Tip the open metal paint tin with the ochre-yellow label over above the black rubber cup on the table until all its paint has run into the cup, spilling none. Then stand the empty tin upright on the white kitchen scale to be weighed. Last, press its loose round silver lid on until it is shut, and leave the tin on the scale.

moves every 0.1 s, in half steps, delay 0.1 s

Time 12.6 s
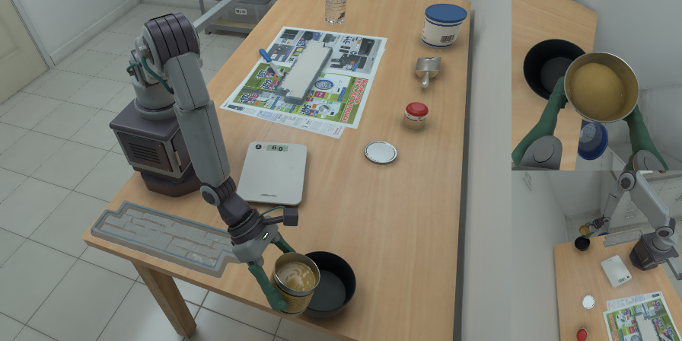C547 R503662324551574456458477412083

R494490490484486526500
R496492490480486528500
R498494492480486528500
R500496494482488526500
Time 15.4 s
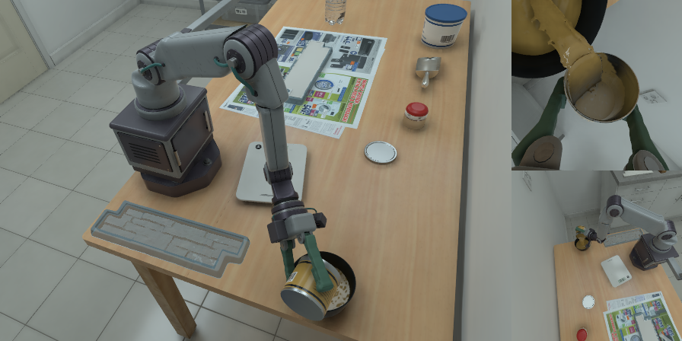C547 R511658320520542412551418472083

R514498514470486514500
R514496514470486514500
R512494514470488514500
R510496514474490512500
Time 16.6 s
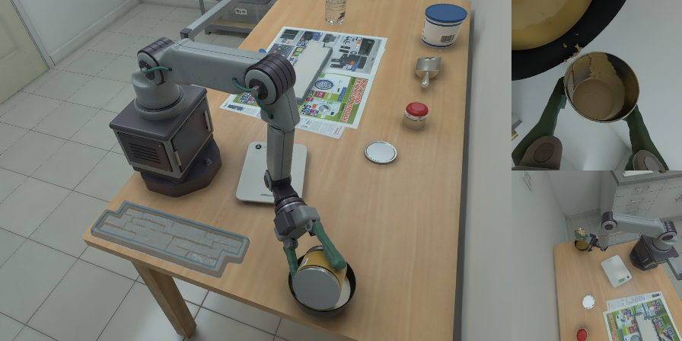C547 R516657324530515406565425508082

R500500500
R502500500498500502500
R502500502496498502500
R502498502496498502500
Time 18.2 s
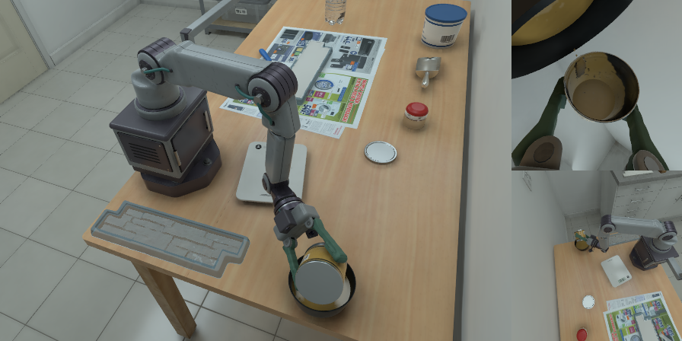C547 R517656326534507406568429519082

R502498502494498500500
R500498502494498502500
R500500502496498502500
R500500502496498502500
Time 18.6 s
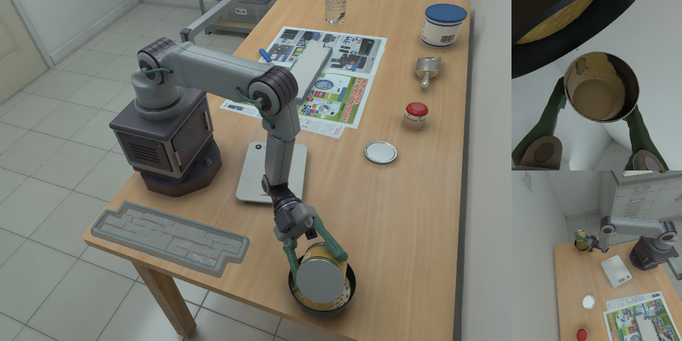C547 R517656327535504406568430523082

hold
R502498500498500500500
hold
R500500500
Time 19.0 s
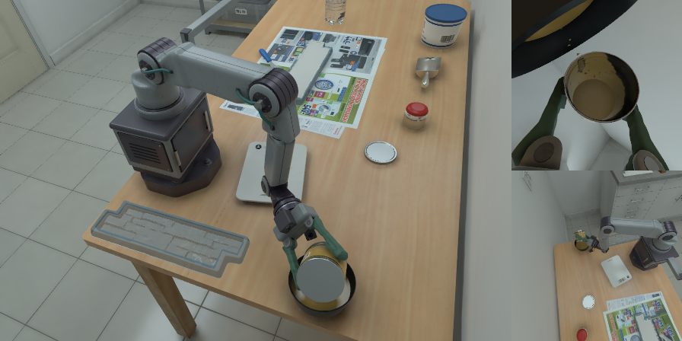C547 R517656327536502407568431524082

hold
hold
hold
hold
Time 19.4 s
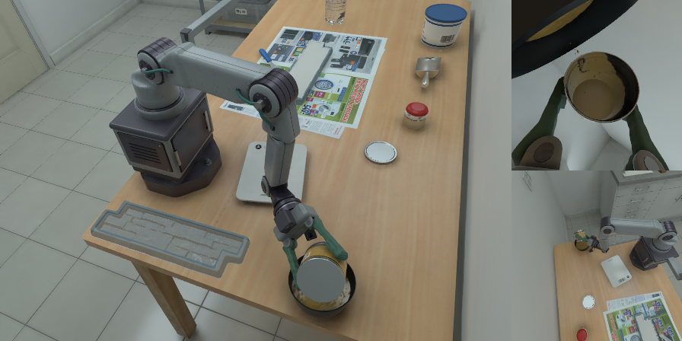C547 R517656327536502407568431524082

R500498500508498500500
R500498500516496500500
R500498502526494502500
R502498502532494502500
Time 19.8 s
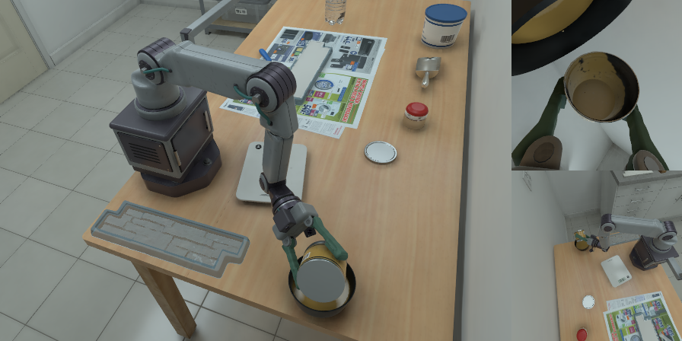C547 R517656327537510408568429520082

R502496502536494502500
R500498502538494502500
R500498502538494500500
R502500502538492500500
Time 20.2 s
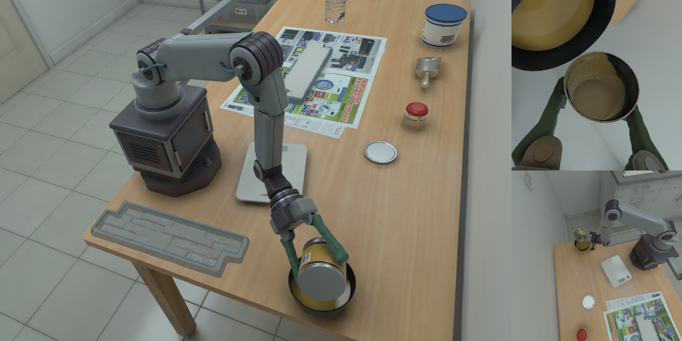C547 R517656327541534416568427503082

R500500502538492502500
R500500506536492502500
R498500514536494502500
R494502524538494502500
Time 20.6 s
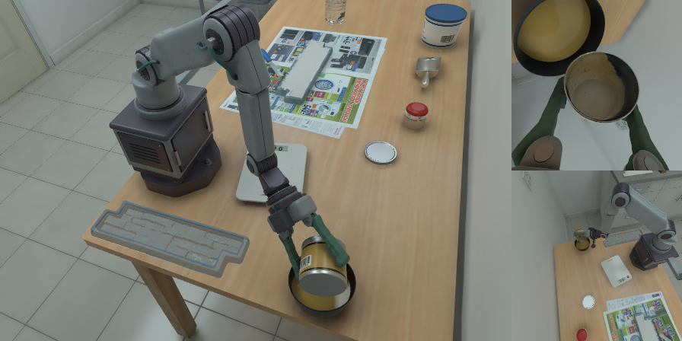C547 R517656328545556430569428487082

R492502538538494502500
R490502550538494500500
R488504562536492500500
R484506572536492502500
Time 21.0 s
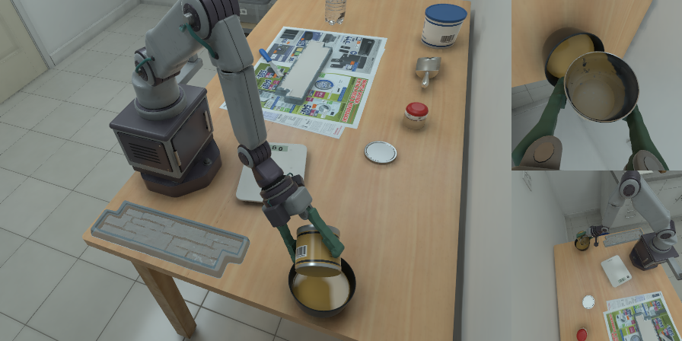C547 R516656337548573450570434471082

R483506582538494502500
R481506588538494500500
R481508594538492500500
R479510600538492502500
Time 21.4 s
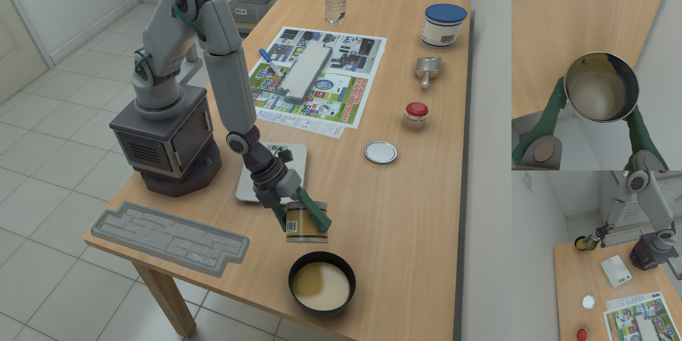C547 R512657355549583474572444458082

R479510602538492502500
R479510604538492500500
R479512604540492500500
R481514604540492500500
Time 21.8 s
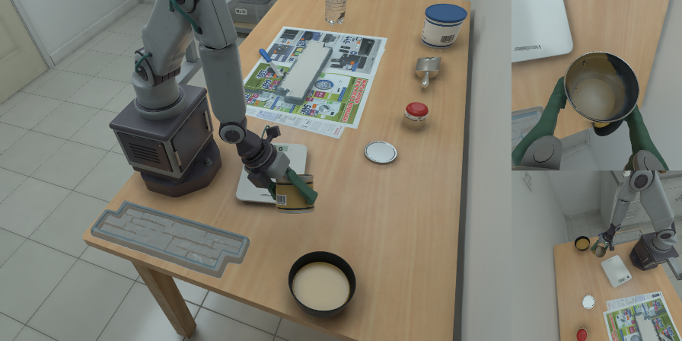C547 R507659377549587500575458448082

R481516600538492500500
R481518594538494500500
R483518586540494502500
R485518580540492502500
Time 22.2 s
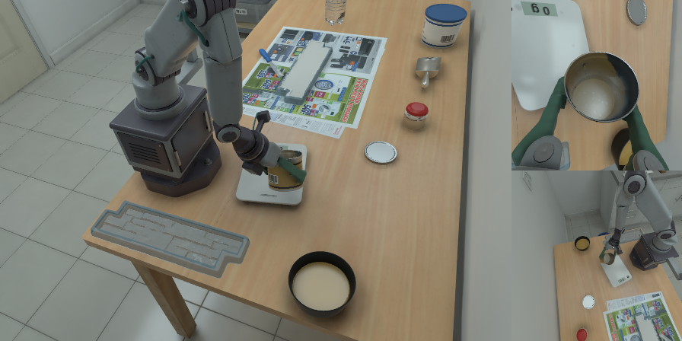C547 R503663400548583530578476442082

R486520568538492500500
R488522558538492500500
R492524544538494500500
R494524530536494500500
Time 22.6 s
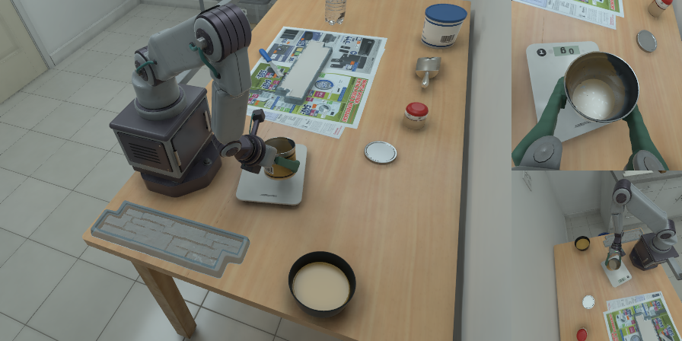C547 R501667411545573551581491442082

R496530514526496500500
R500534506512498500500
R500526502
R500516500500500500500
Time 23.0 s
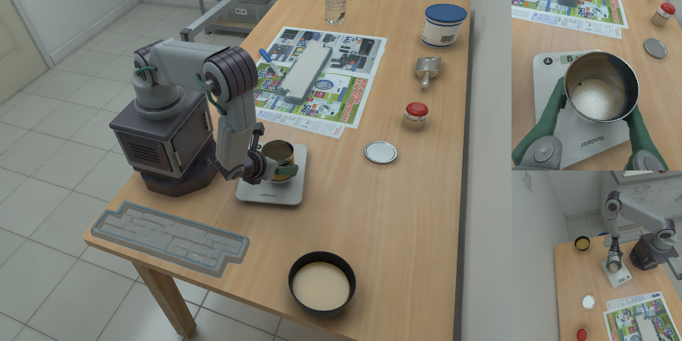C547 R500674414544564563582500443082

hold
hold
hold
R500500500
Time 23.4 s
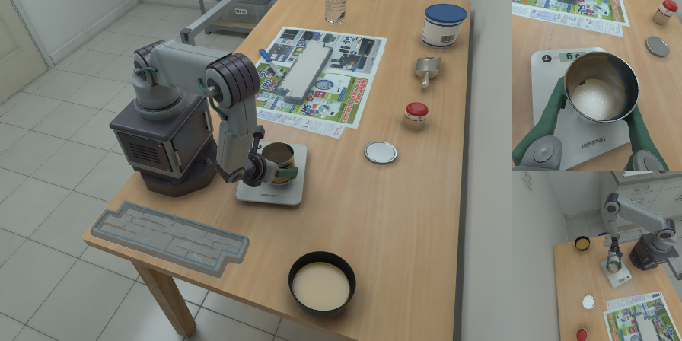C547 R500675414544564563582500443082

R500504500
R500508500
R500508500
R500508500
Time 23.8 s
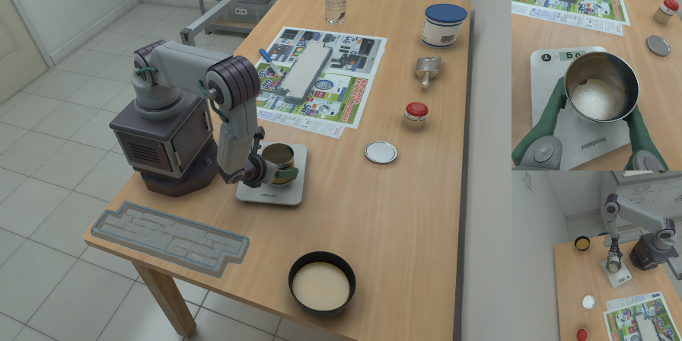C547 R500676414544564563582500443082

R500508500
R500500500
hold
hold
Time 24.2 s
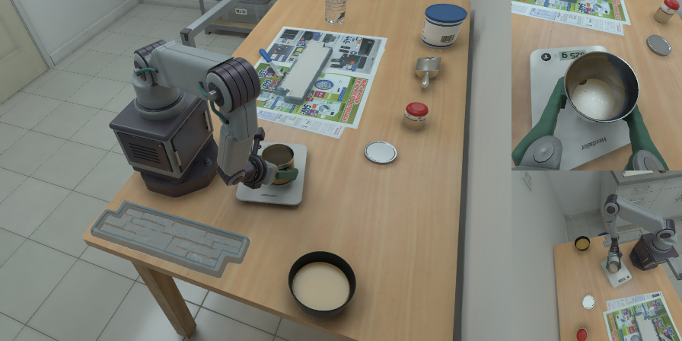C547 R500676414544564563582500443082

hold
hold
hold
R500500500500500500518
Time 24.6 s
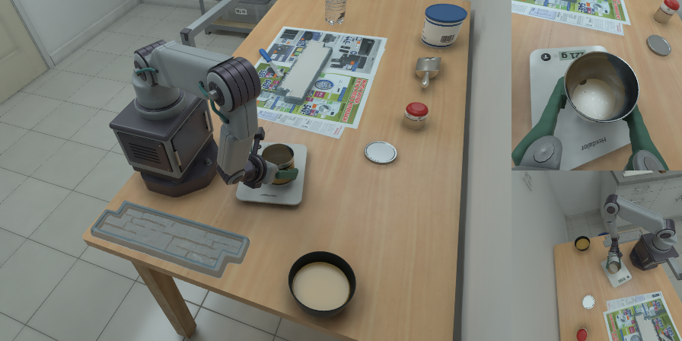C547 R500676414544564563582500443082

hold
hold
hold
hold
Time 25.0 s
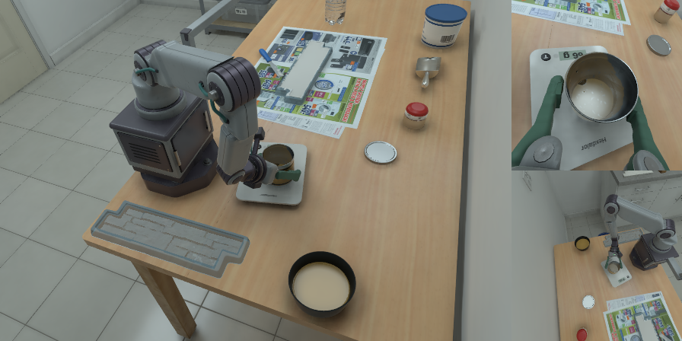C547 R500676414544564563582500443100

hold
hold
R498488496
R494472490
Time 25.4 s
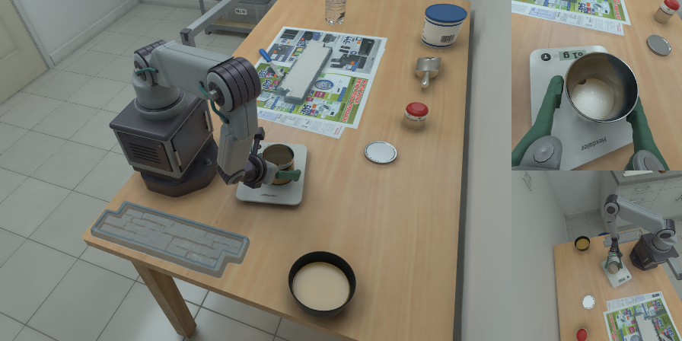C547 R500676414544564563582500443100

R490448484498500500500
R490432482494500502500
R498434486482498504500
R510448492472496504500
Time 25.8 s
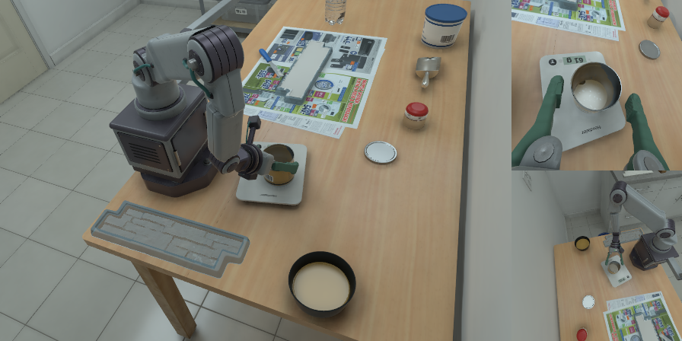C547 R498663411543568559582497443100

R522460500468494502500
R532470504466490500500
R538476508466488498500
R542482510468488498500
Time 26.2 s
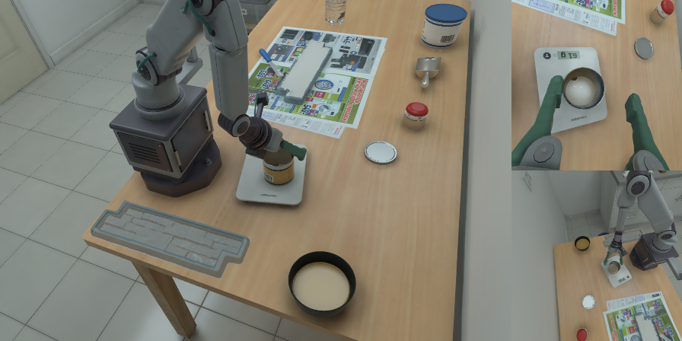C547 R504656411539582542586485451100

R548486514468490500500
R554490514466490500500
R560492516464494500500
R564496518466498502500
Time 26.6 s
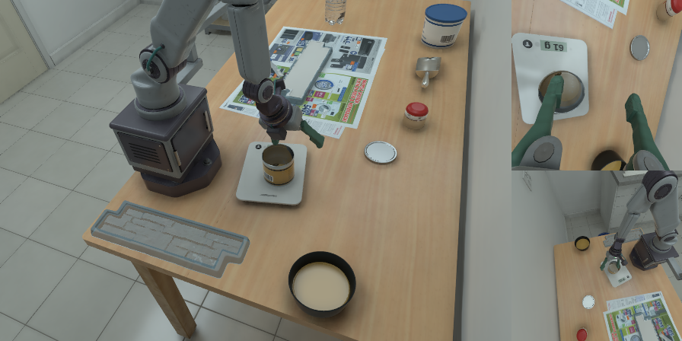C547 R514654413536590526589476461100

R570498522466502504500
R574502524466506506500
R578506526470512508500
R580510525474520508500
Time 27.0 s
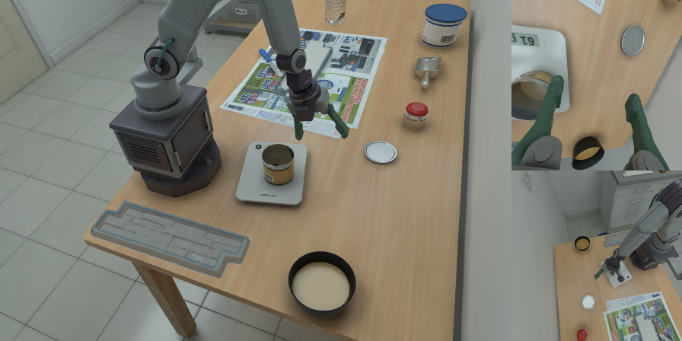C547 R532655418531595499589470465100

R580512525480526508500
R576514526484530510500
R572518526492532510500
R568522526498534508500
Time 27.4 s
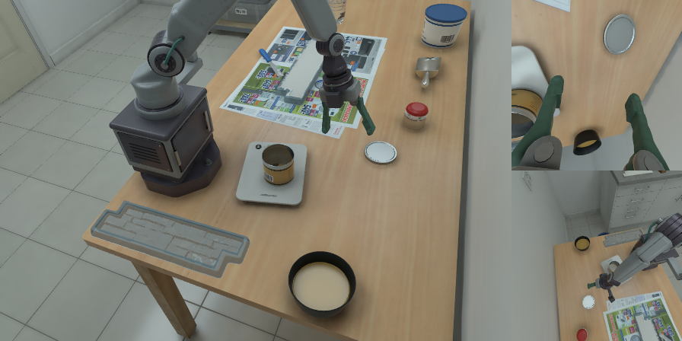C547 R546657423522596482584472453100

R564528526502534508500
R562530526508534508500
R560534526512532508500
R556540524516530506500
